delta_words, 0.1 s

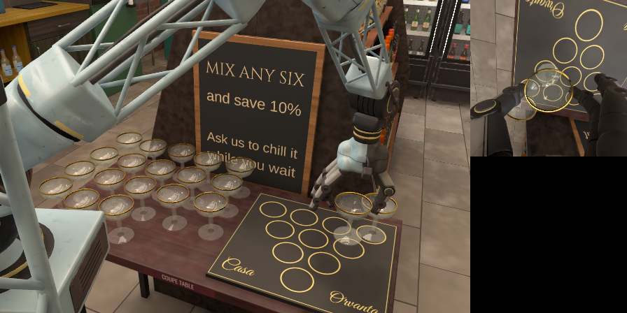R 300 575 825, 0 100 0, -97 0 23, 79, tips 0 -52 176, 30 94 177, 0 50 178, -30 94 177. Base. Camera 721, 1 48 88, 100 -2 0

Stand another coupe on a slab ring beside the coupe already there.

R right 11 down 2 away 5 tipright 1 close 15t500511499i500500500m500483498r500500500 B500500500
